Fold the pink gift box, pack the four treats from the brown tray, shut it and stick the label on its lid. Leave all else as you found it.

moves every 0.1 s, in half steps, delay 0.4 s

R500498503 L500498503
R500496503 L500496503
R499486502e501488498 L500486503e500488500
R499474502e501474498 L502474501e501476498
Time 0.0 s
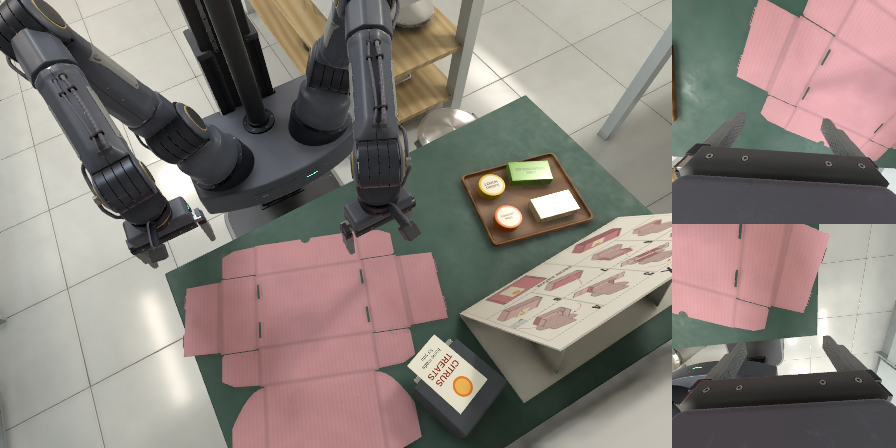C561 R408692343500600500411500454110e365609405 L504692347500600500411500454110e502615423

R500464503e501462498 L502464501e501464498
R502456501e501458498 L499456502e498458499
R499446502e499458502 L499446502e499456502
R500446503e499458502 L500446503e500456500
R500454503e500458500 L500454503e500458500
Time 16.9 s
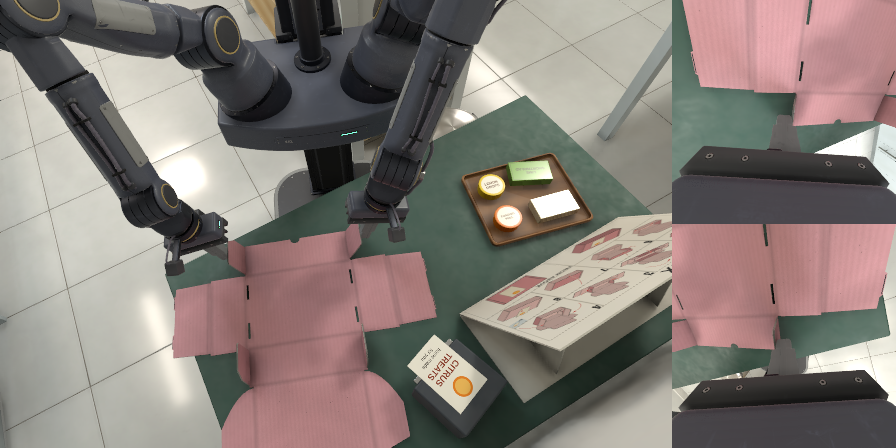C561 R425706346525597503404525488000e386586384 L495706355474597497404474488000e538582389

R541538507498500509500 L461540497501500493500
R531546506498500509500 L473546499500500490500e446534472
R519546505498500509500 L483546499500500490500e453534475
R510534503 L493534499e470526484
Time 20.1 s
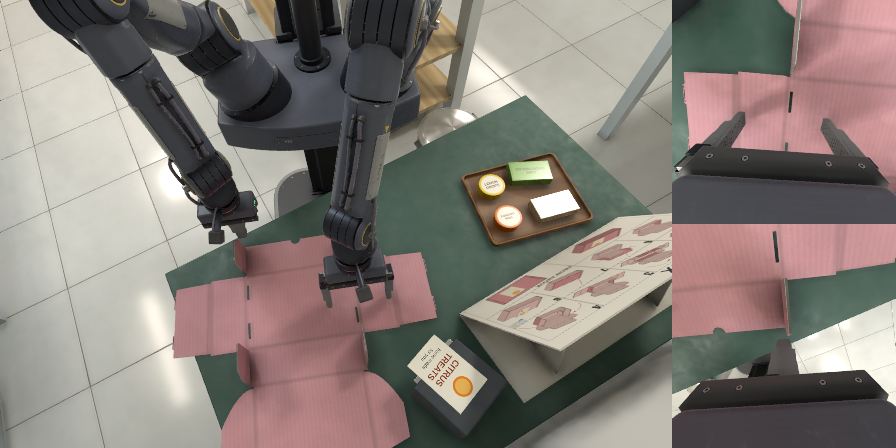C561 R430712361500600500401500488000e412579380 L493717323503598479401500488110e507595378

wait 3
R497498498 L496514502
R492498494 L492526501
R492498497 L493526502
L498520503
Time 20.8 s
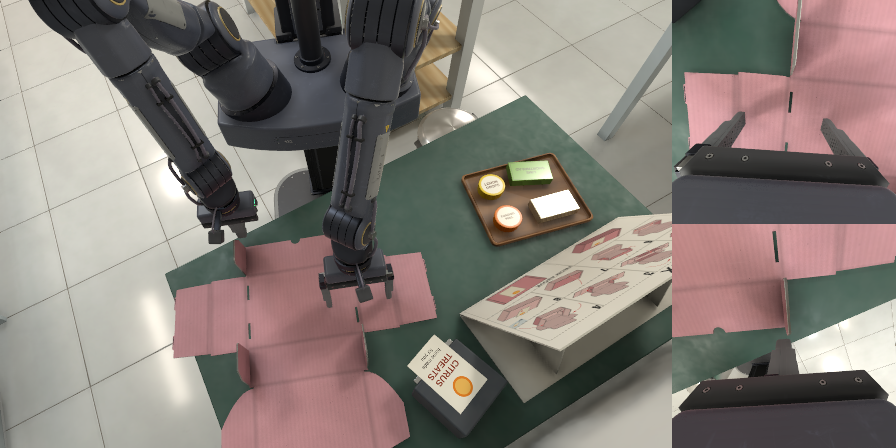C561 R430712361500600500401500488000e412579380 L493716323503598479401500488110e507595378

L500522503
R501500498 L500530503
R502498488
R502492481
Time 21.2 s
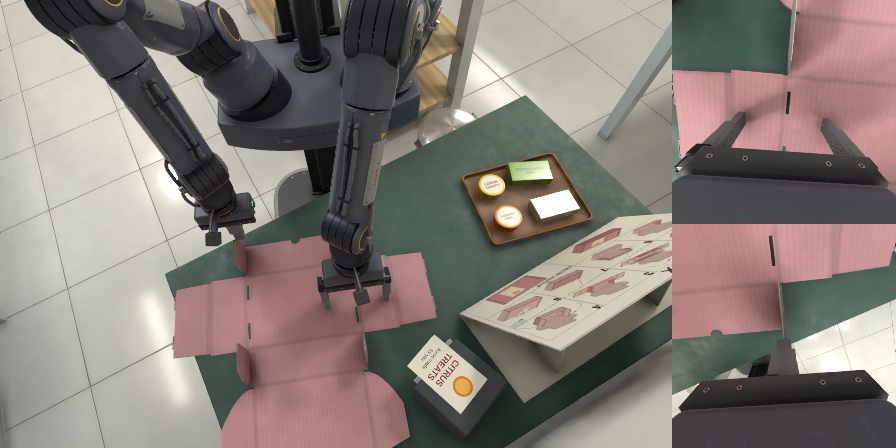C561 R429711360500600500401500488000e411579380 L492720323503598479401500488110e506598377

R505484478
R504478475
R506474467 L500530503
R508472455
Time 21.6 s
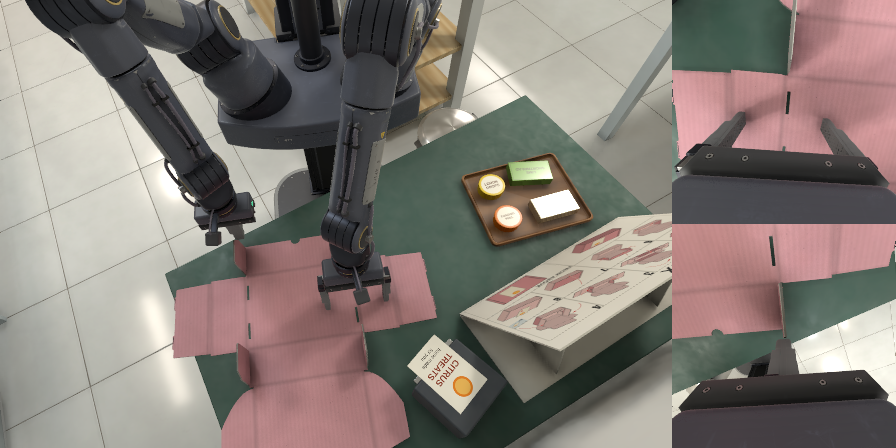C561 R429711360500600500401500488000e410580380 L492720323503598479401500488110e506598377

R508472445
R510474439
R510486436
R510496436
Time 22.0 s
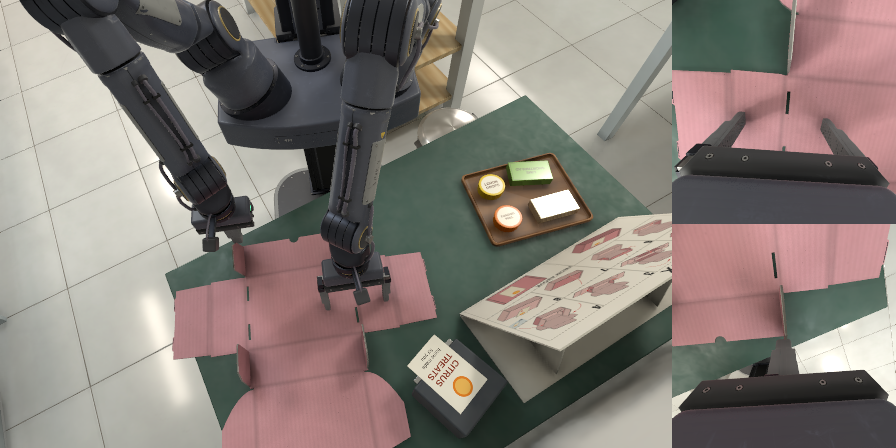C561 R429707355500600501401500488000e408579382 L492720323503598478401500487110e506598376

R508508445
R506514454
R505518465
R503518474
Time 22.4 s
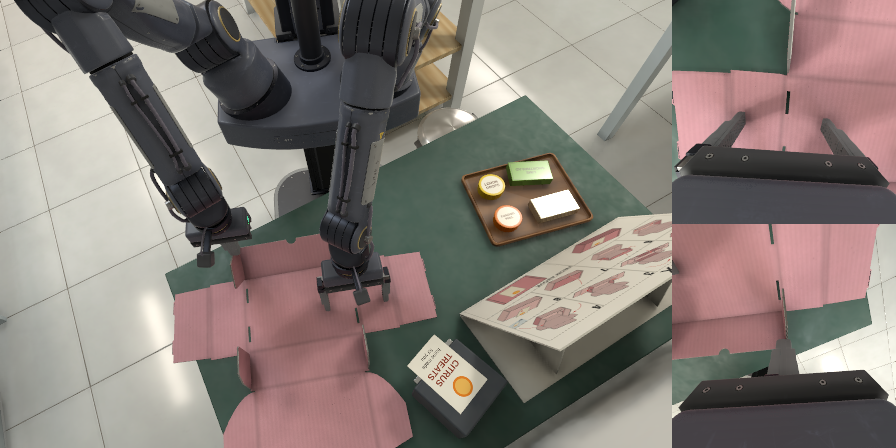C561 R431701345500600501401500488000e406579381 L492720323503598478401500486110e505598377

R502516488
hold
hold
hold
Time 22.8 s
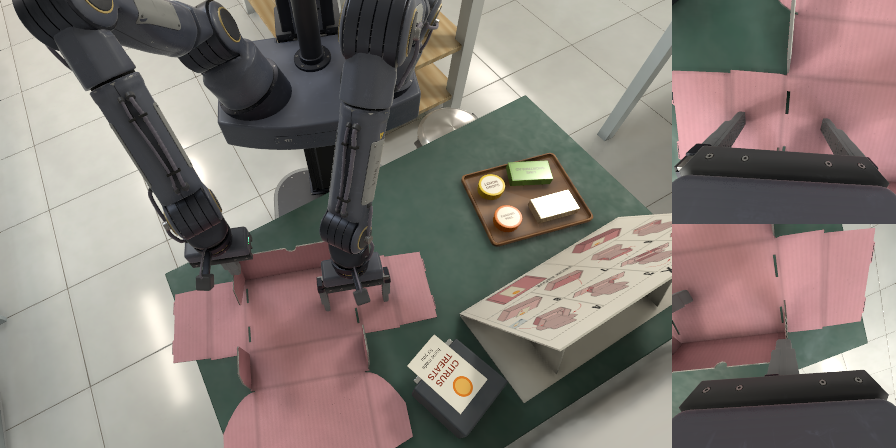C561 R432702334500600500401500488000e407584376 L492720323503598478401500486110e505598377

R500510497 L502530504488500498500
R501512493 L502530504475498496500
R499512494 L502530504471498495500
L502530504473498496500
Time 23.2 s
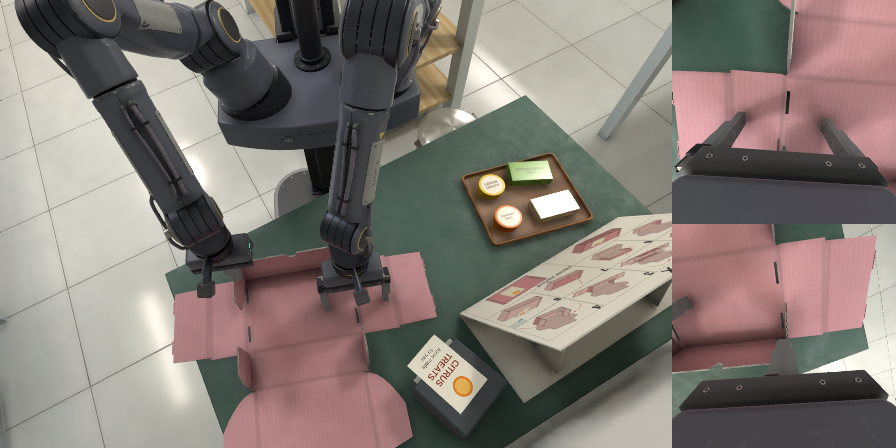C561 R432703333500600500401500488000e407584376 L492720323503598479401500486110e505598377

L503530502475498496500
R498506499 L502530501480498497500
R500488487497498500500
R502468468493496499500 L503530502
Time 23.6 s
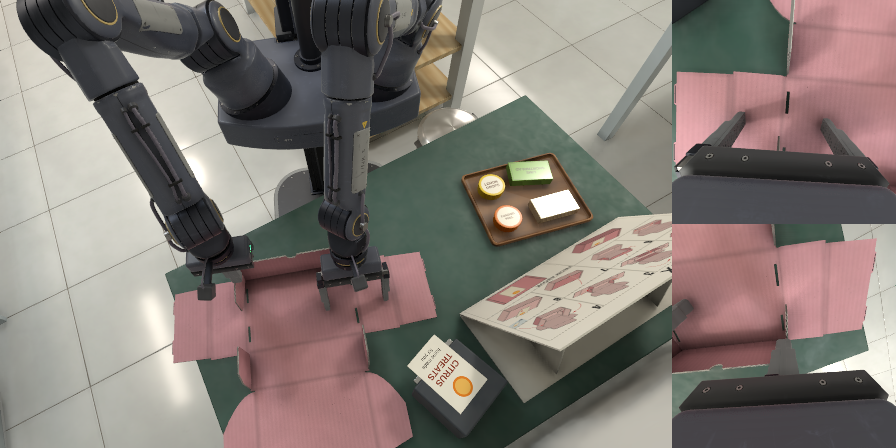C561 R433703332500600500401500488000e407585375 L492720323505593464401500486110e494597381

R510462436490496500500e494504498 L503530502
R514472409488496498500
R516488393488498498500
R518496387488500498500
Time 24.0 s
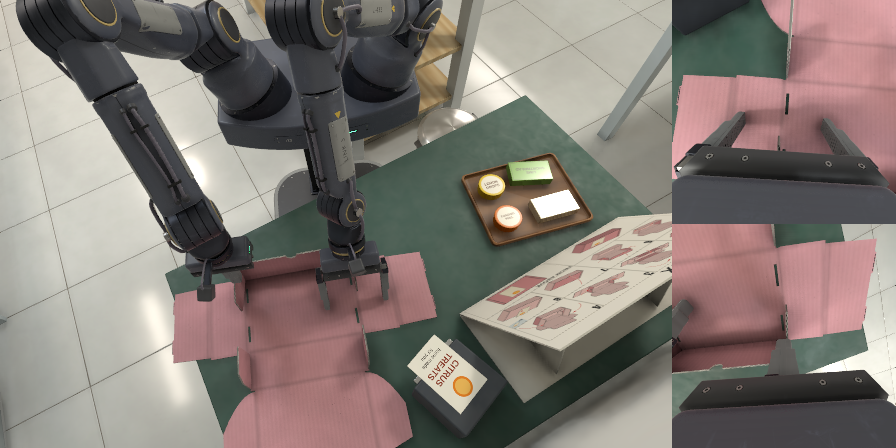C561 R432702331500600499401500487000e407585375 L492719323507588452401500486110e481599387

R518500387488500498500
R518502384488500498500
R517504388488500498500
R518508394488500498500
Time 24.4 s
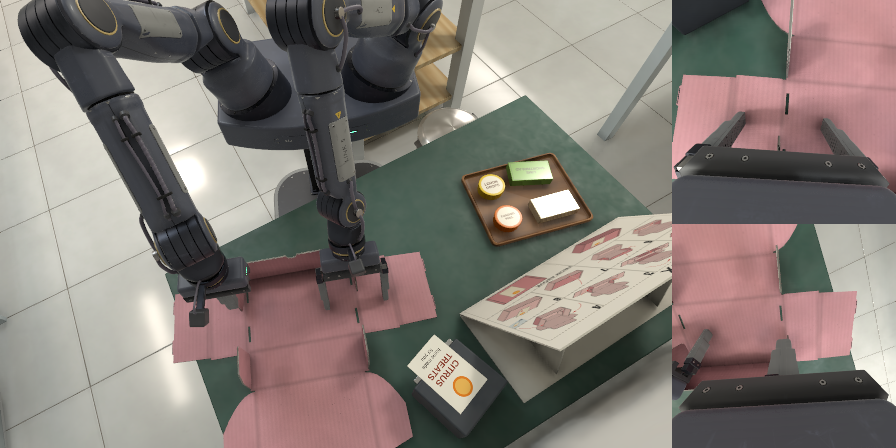C561 R435696313502600492401500485000e407588372 L492719323507588452401500486110e481599387

R514532424490500500500
R508556458493500499500
R502562488
R498554509
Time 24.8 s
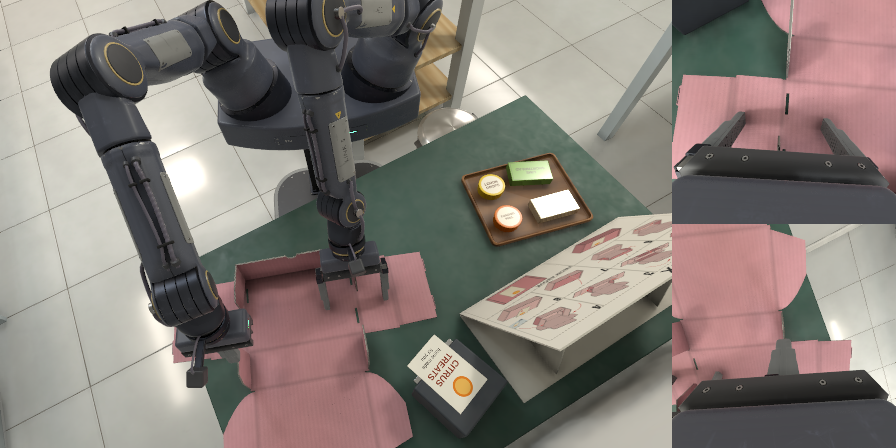C561 R438697288503599484401500485000e413602362 L492719323507588452401500486110e481599387

R498530519497500500500
R497502523
R498488529497500500500
R497486533497500500500
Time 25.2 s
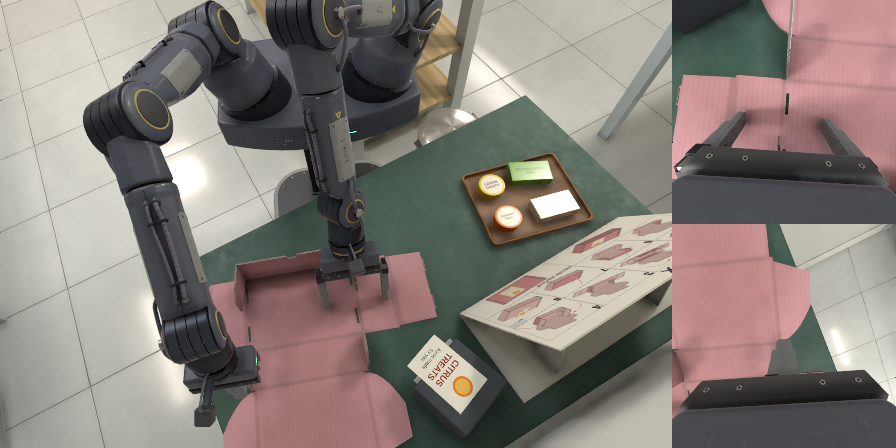C561 R440707278503598480401500485000e417614356 L492719323507588452401500486110e481599387

R496482540496500499500
R495476547493500499500
R495472555491500498500 L505532504496498499500
R494478559491500498500 L506532505
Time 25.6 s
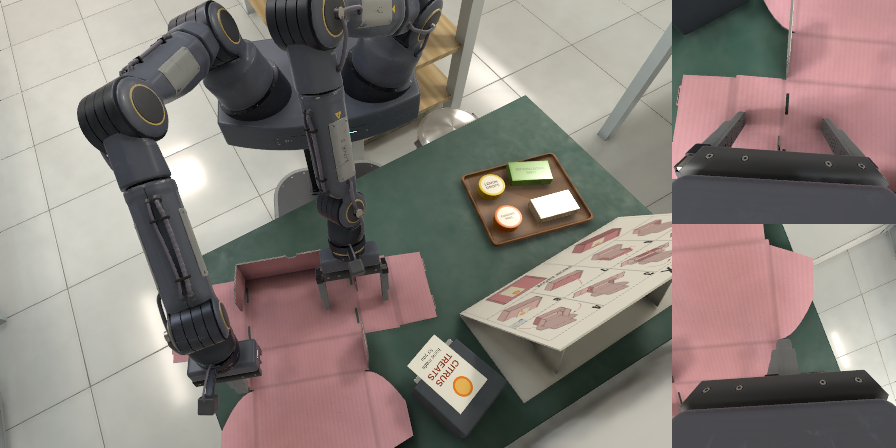C561 R439708281503597476401500485000e415608358 L491719323506588452401500486110e481599387

R493486561491500498500
R492496565493500499500
R491506562494500501500
R492516552496500499500
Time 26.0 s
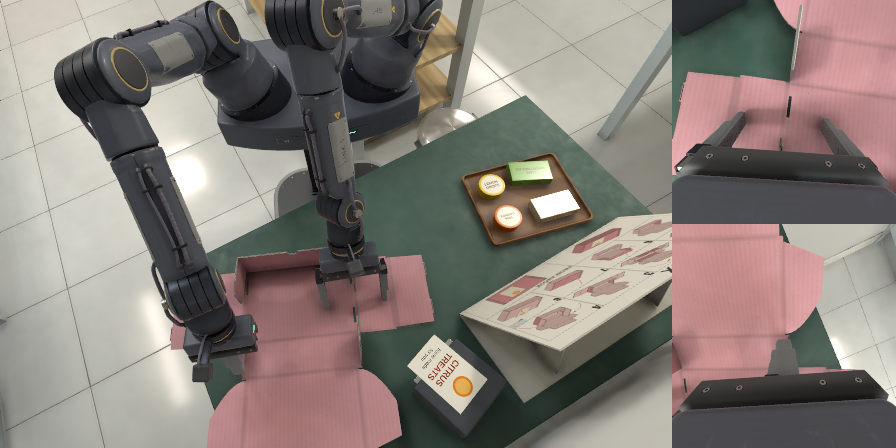C561 R438703289504595470401500485000e413599364 L491719323507587452401500486110e481599387

R492522542497502500500
R493524535500502500500
R494524523
hold
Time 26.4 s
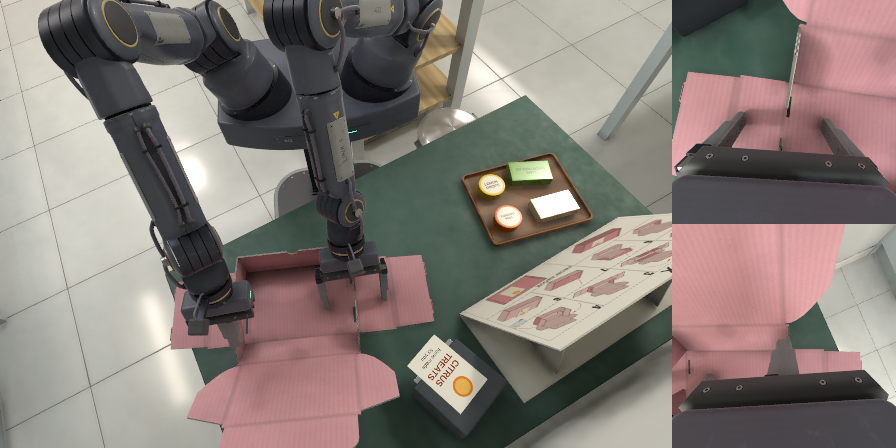C561 R437699300506592461401500485000e414588371 L491719323507587451401500486110e480599387

R496520505
hold
R496520505
R496526518
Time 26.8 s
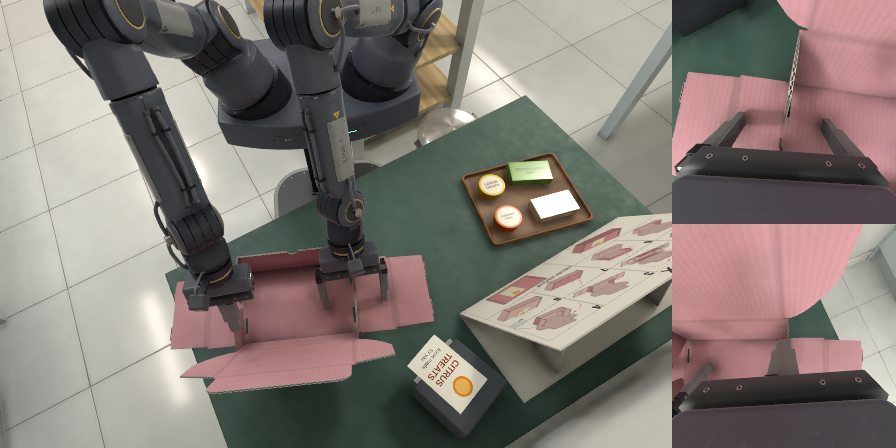C561 R436700306507590457401500485000e417584374 L491719323507587451401500486110e480600387

R495530529 L506528505
R494534531 L503520502493502499500
R495532522 L500510500488506498500
R497526510 L500502497486508499500
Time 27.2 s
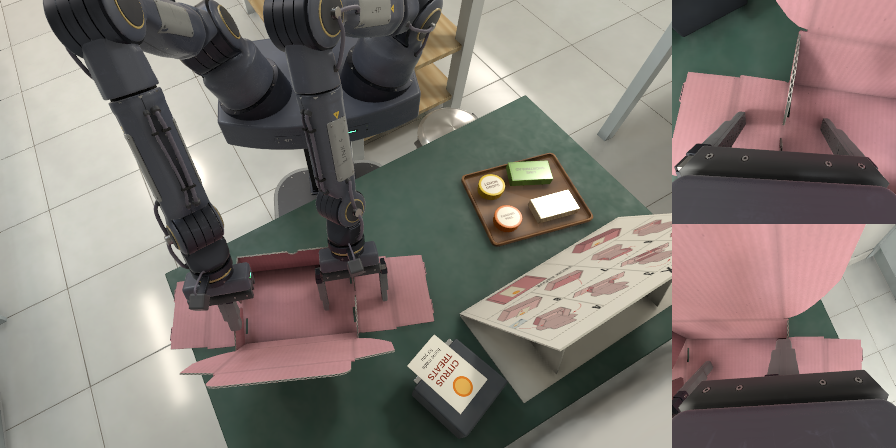C561 R436700306507590458401500485000e417584374 L491719323507587451401500486110e480600387

L500498497486508499460
L500500500488504498460
L500504503493502499460
hold
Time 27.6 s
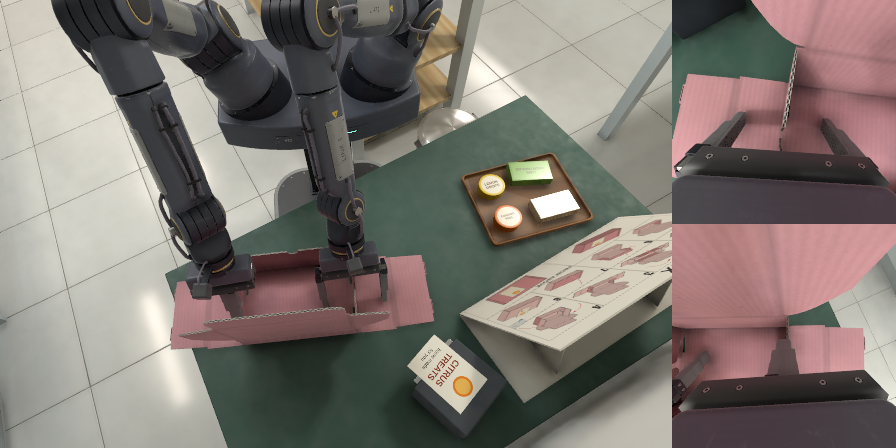C561 R435703312507591459401500485000e420583375 L491719322506586449401500488110e479600388

hold
L502506501497500500460
L502506501497500500460
L502506501497500500460
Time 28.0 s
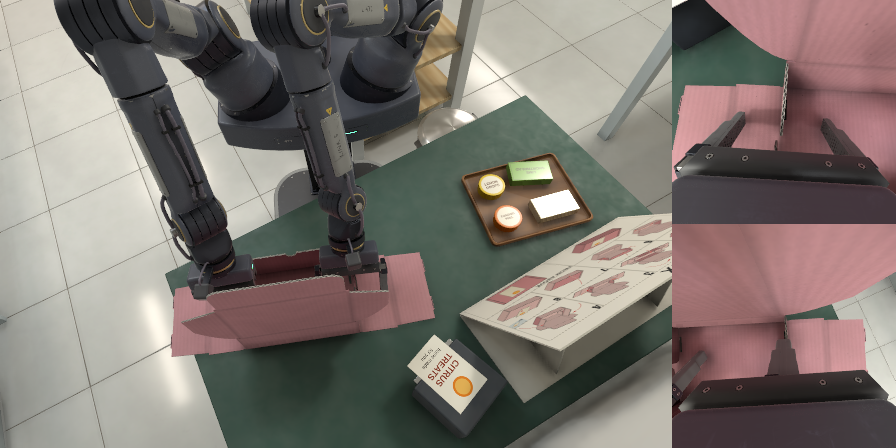C561 R435704312507591459401500485000e420583375 L491718322504583444400500492106e475601390

L500506503497500500460
L500506503498500499460
L500506503498500499461
hold
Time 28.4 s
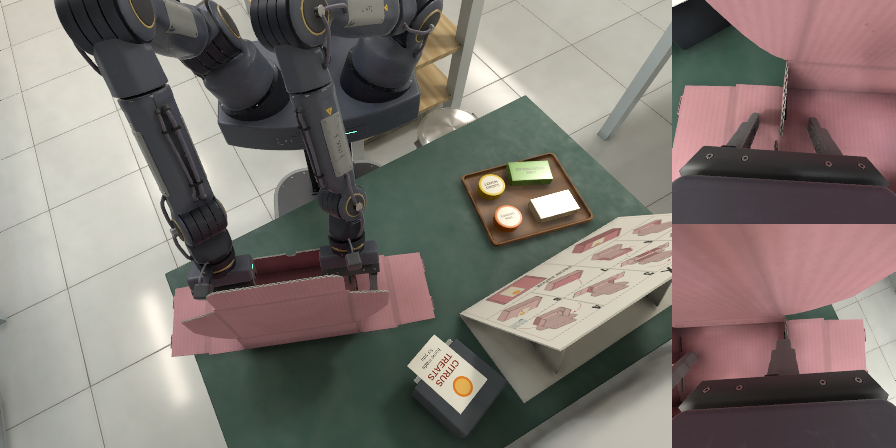C561 R435704312506591459401500485000e420583375 L491718322504583444400500492061e475601390

hold
hold
hold
hold
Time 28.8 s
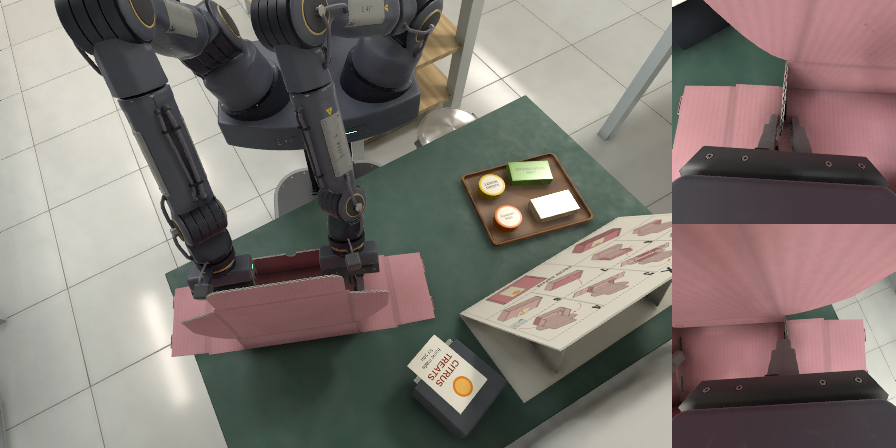C561 R435704312506591459401500485000e420583375 L490718322505583445400500492011e475601390

R488492503506502502500
R472472506513504500500 L500508503
R448464507519502492500 L500506503496504502500
R430470508524498483500 L500506503496502505500
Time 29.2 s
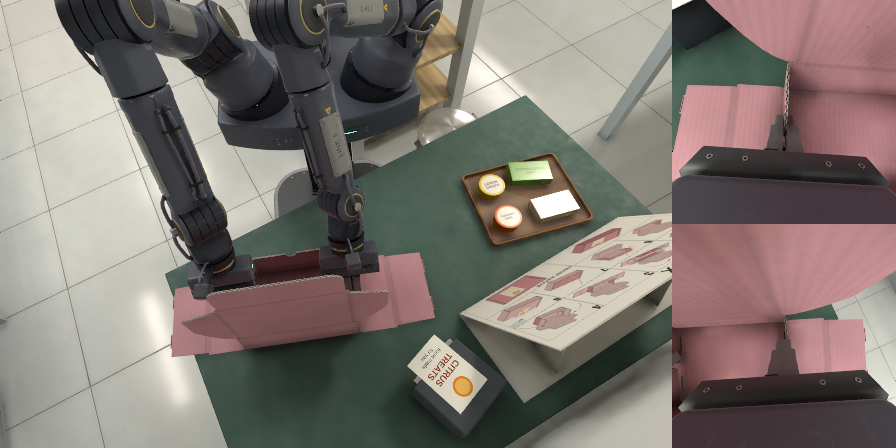C561 R435704312506591459401500485000e420583375 L491718322506583445400500490003e475601391

R418486506524496476500 L503504502497502508500
R421498506522494472500 L503504502497502508500
R421504506522494469500 L505502504497500508500
R423506507521494471500
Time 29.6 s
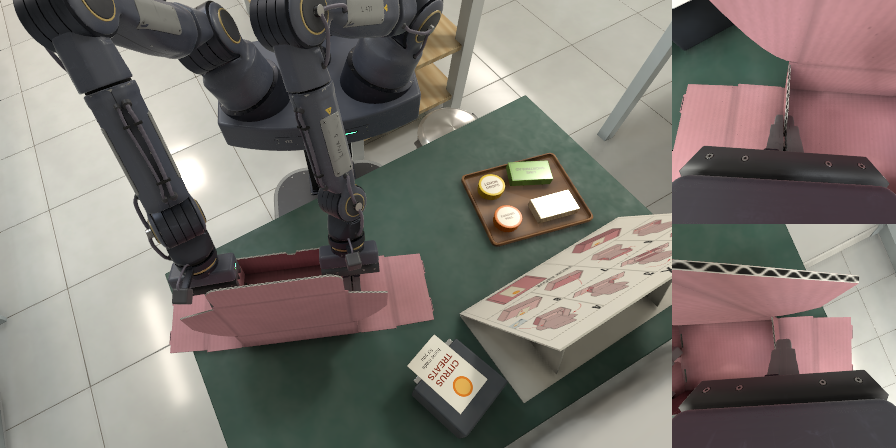C561 R427699313509595469401505487000e407583377 L491718322504583444400499491003e475601391

R421508506522494472500 L503500502498500506500
R423508507522494472500 L503498502497500508500
R427516506521496471500 L503498500497500508500
R437524506520496472500 L503498500498500506500
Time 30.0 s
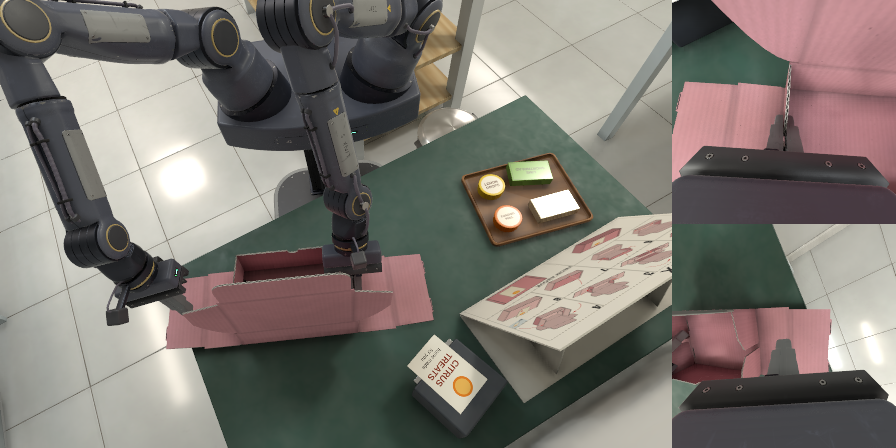C561 R410698314530594486405528486000e380593382 L491718322500583444401494492003e478600389

R459544506516496474500 L502498501
R482558506509498476500 L502498501498502503500
R498556506504500482500
R505542504502500488500
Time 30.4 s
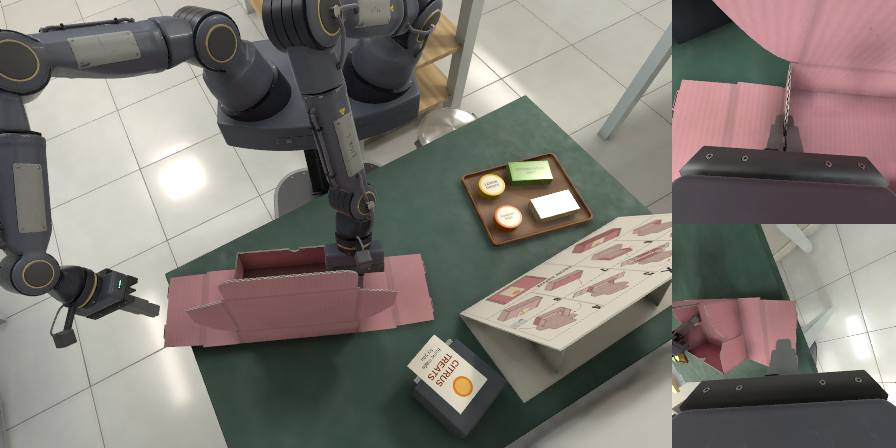C561 R393701315550587501414550488000e367608382 L491717322497582443401491492003e480599388

R504522501
hold
hold
R502500504
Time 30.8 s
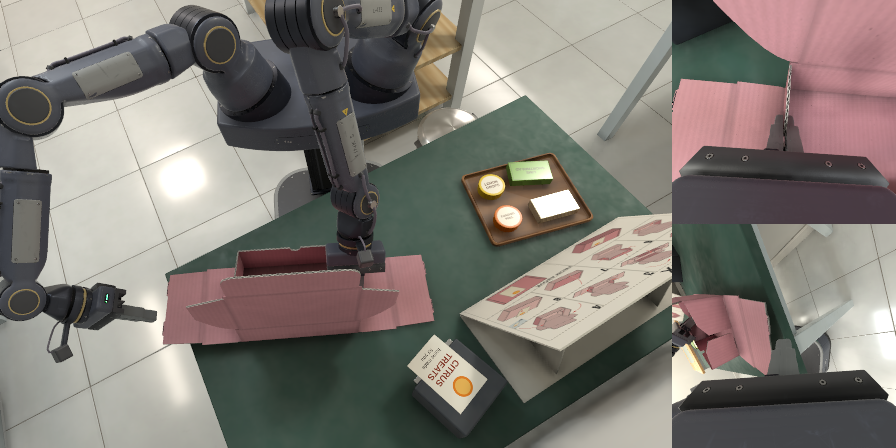C561 R390713315564577508424564491000e363627378 L491717322496582442401489492003e481598387

hold
R503498505
R516496512500502500500
R528494522501504498500
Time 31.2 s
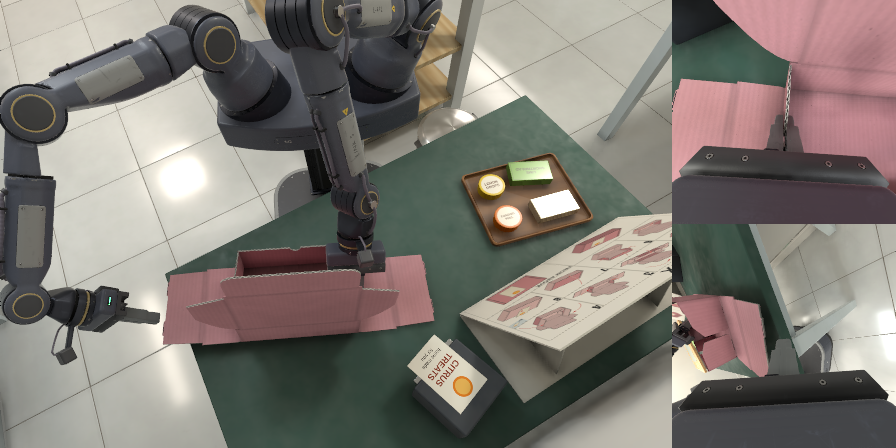C561 R390714315564577508424564491000e363628377 L491717322496582442401489492003e481599387

R535476523502506491500
R538456520501506483516
R537438514501502480500
R538430510501500483536
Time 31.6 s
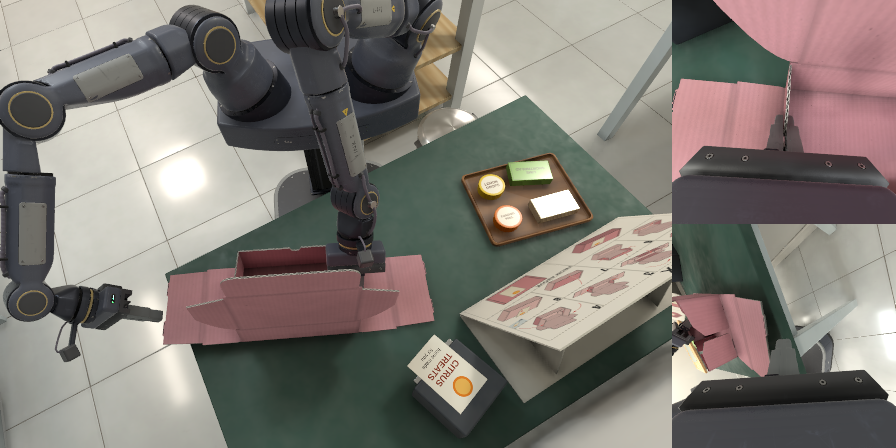C561 R392714317564577507424564491000e362627378 L491717322496582443401489492003e481599387

R535440505
R530456504500500503540
R527468504498500512540
R529474505498500519540
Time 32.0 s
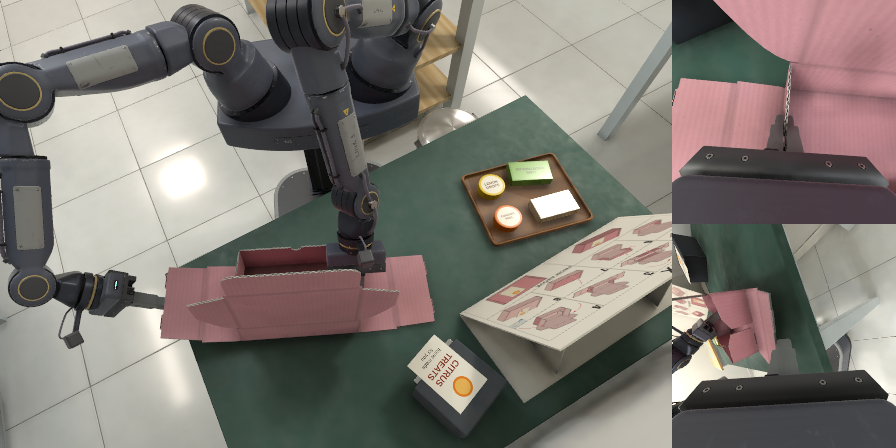C561 R399704320572569506431573494000e360622382 L491717322495582443401489493003e482598387

R526478506497500526536
R525480504497500533539
R522480502497500536500
R520480503497500539522
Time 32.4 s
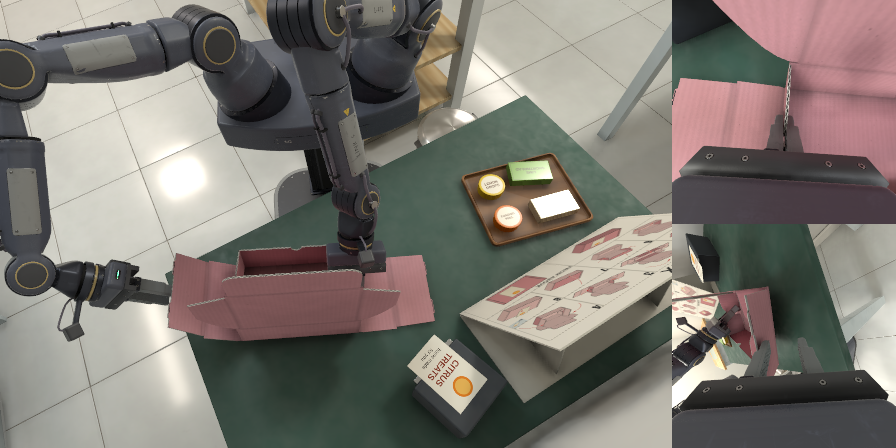C561 R406695321568573505427568494053e363610385 L491717322495582443401489492003e482598387

R520484503497500539500 L500500503498500499500
R522490505497500539500 L500498503499500494500
R527502504496500540500 L499500502502500488500
R537510504496500537500 L497498500500500484500
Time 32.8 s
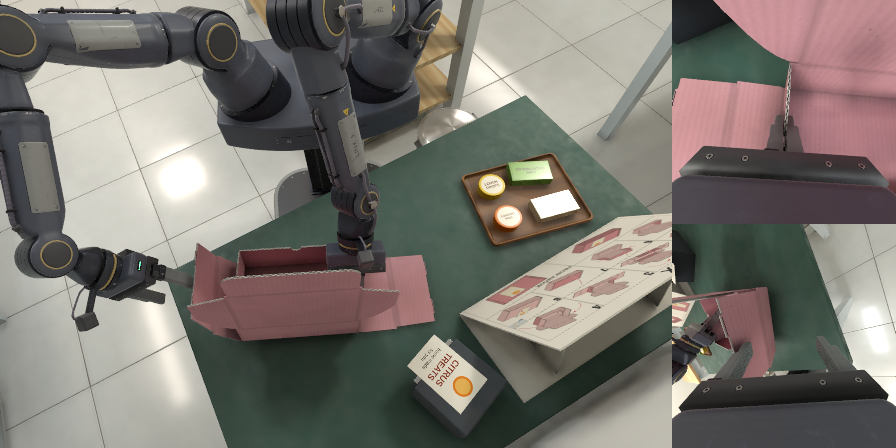C561 R410691321550586504414550493099e370600385 L491717322496582443401489492003e482598387

R549514506497500533500 L497498500499500489500
R558514508498500529500 L497498500499500494500
R559520509499498524500
R553532507499498520500 L502498501
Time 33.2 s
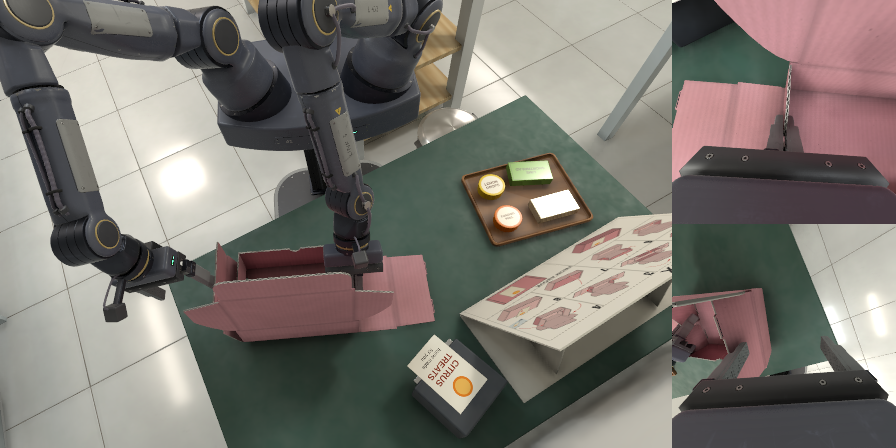C561 R416691322520598502402521492104e386588382 L491717322502583444400498492003e476600390

R541544507498500512500
R529550505499500504495e521528468
R516554505
R509556505501500498478
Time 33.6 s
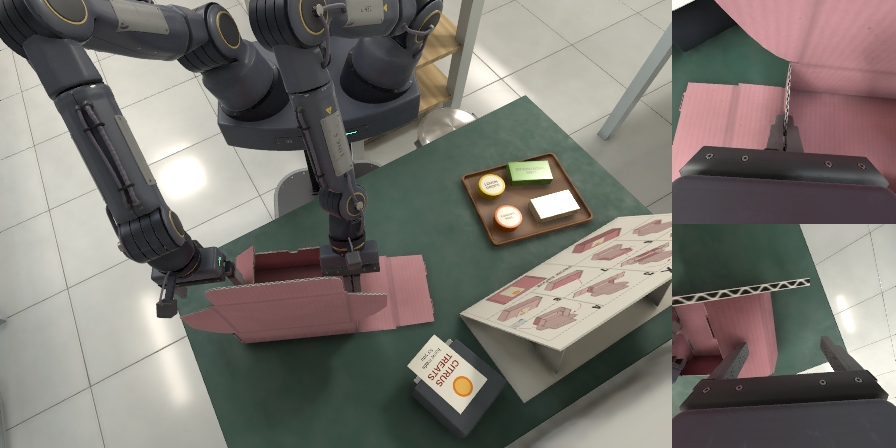C561 R426694322503600500400503492103e397586378 L491717322504583444400500493003e475601391

R508556503
R508554503500500500485
R506548502
R503538502
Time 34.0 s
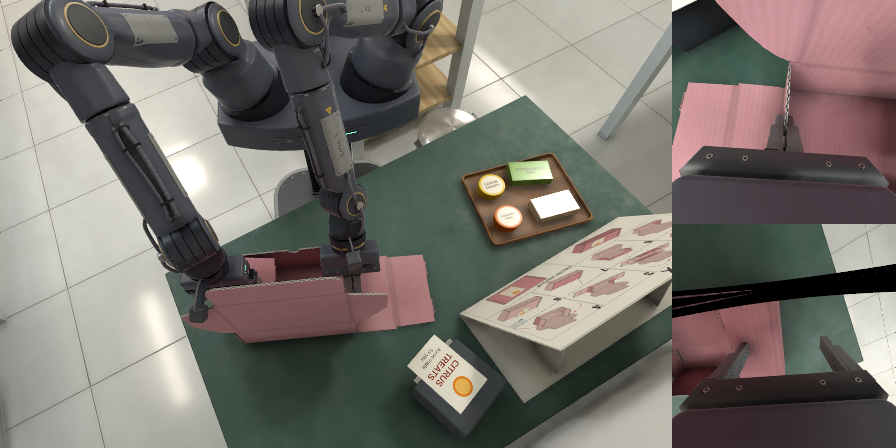C561 R431705323500600500400500492094e403590372 L491717322504583444400500493003e474601391

R500522503
hold
hold
R502498501499500502460
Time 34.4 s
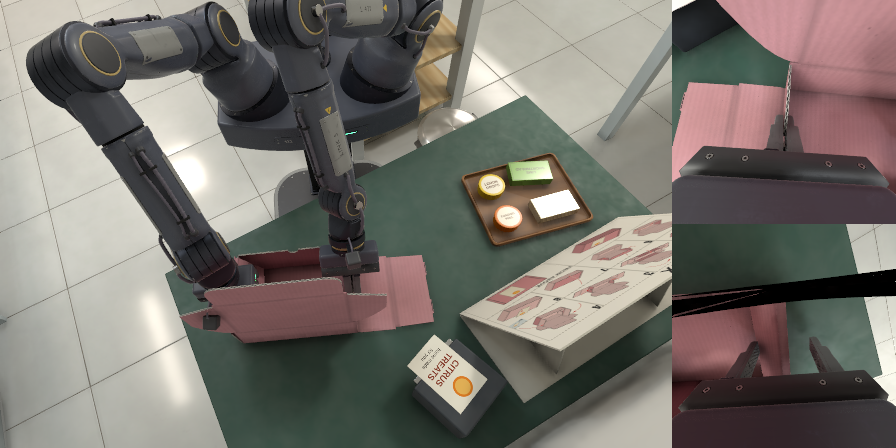C561 R433716323501600500400501492072e405597366 L491717322504583444400500492003e474601391

R502498501499500502460
R500498503500500500460
R499500502502500501460
R499498502502500501460
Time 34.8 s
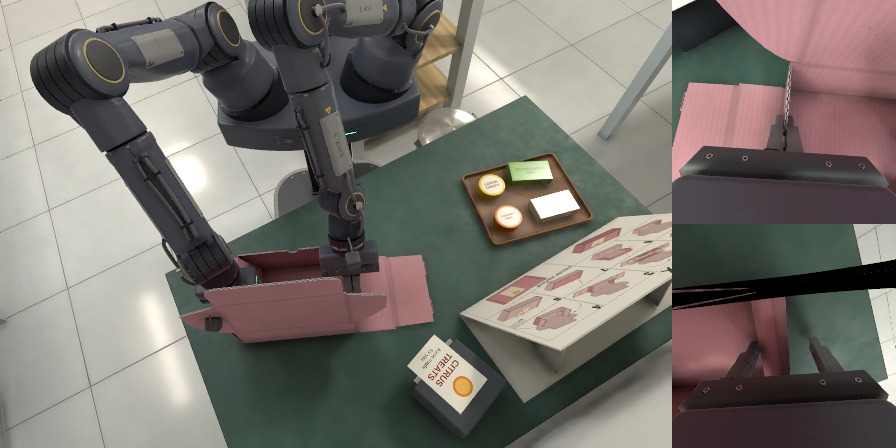C561 R433717323500600500400500492072e406598365 L491717322504583444400500492003e474601391

R499498502500500500471
R499498502
R502498501499500502496
hold
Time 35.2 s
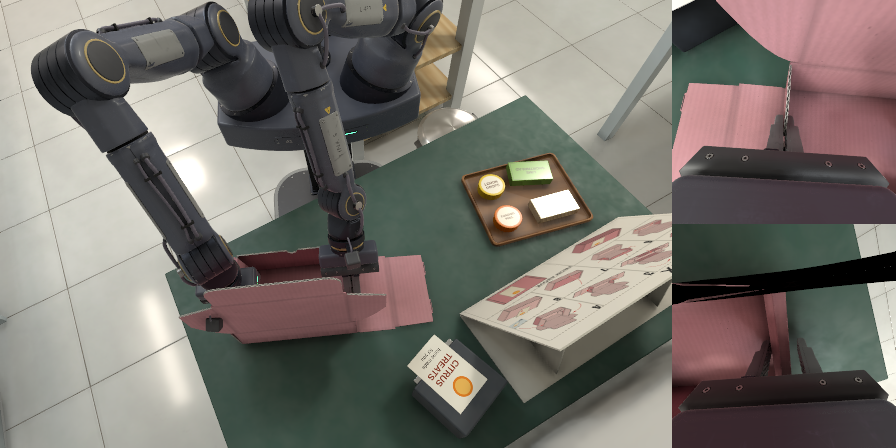C561 R433718323500600500400500492029e406598365 L490717322504583444400500492003e474601391

hold
hold
hold
R500500503
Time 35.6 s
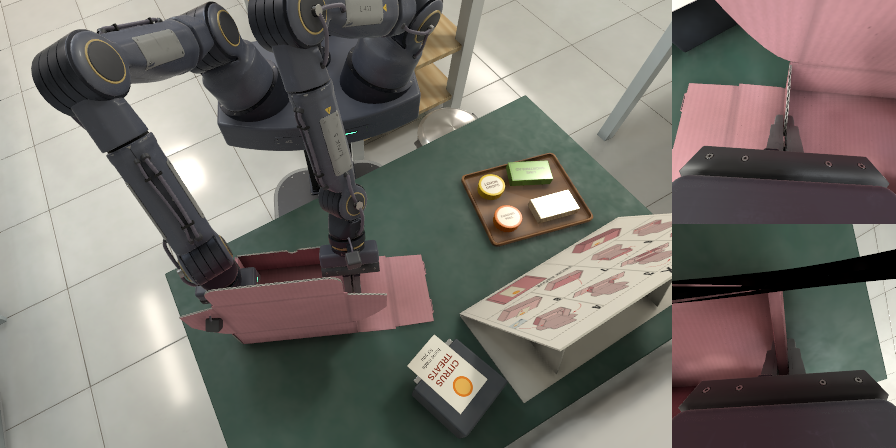C561 R433718323500600500400500492009e406598365 L491717322504582444400500492003e474601391

R500504503
R502508501
R502514501
R502520501
R500524503
R500526503500500500504
hold
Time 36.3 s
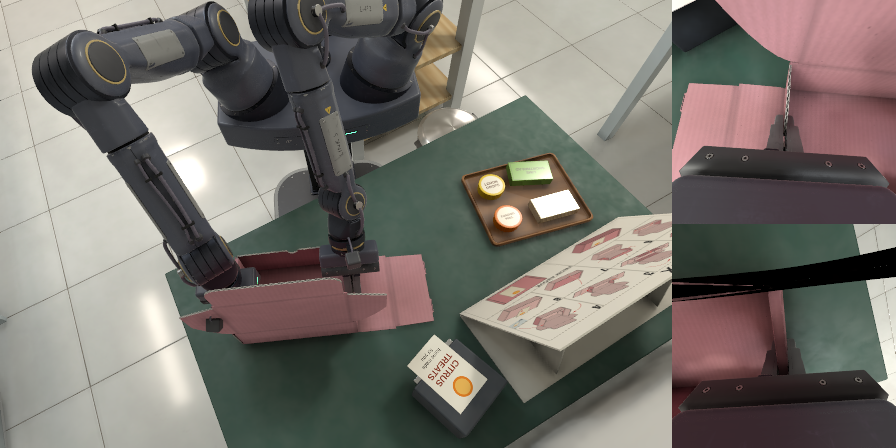C561 R433718323500600500400500492009e406598365 L491717322505583444400500492003e474601391

R502518504503500500505
R501516506503500500504
hold
R502510504500500500500
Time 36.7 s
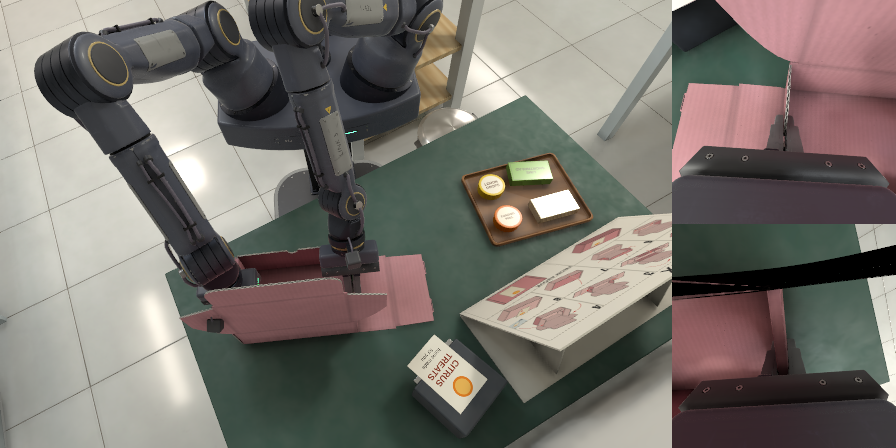C561 R433719323500600499400500492009e407599364 L491717322504583444400500492003e474601391

hold
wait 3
R502512504
R502514504
hold
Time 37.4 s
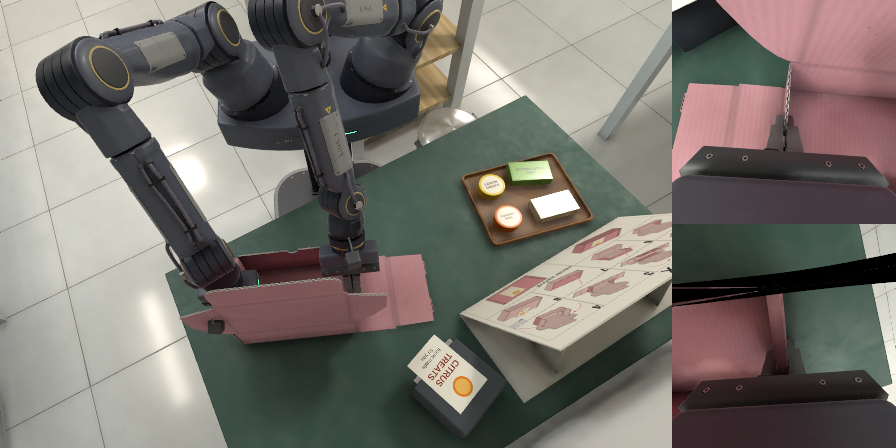C561 R433720323500600500400500492009e407600364 L491717322504582444400500492003e474601391

hold
R501514506
hold
hold
R501516506
R501518506
hold
hold
R501508506
R501498506500500500517
R501496506
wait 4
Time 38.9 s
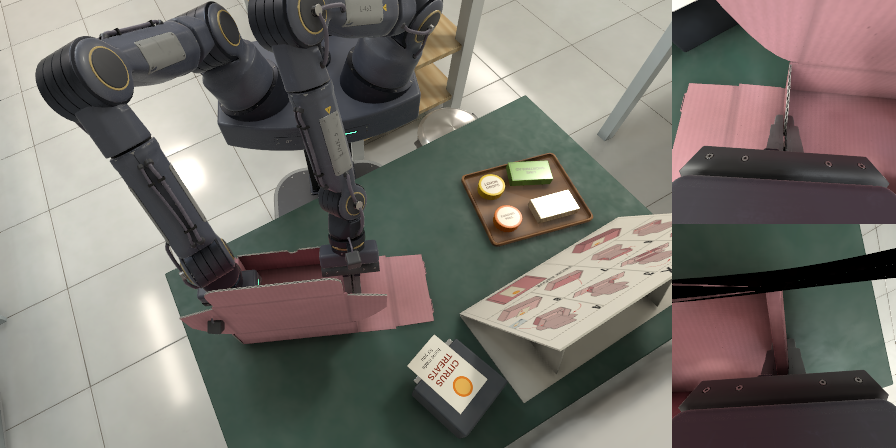C561 R433720323500600500400500492009e407600364 L491717322504582444400500493003e474601391

R502496501
R502488501
R502480501
R500480503
R500484503
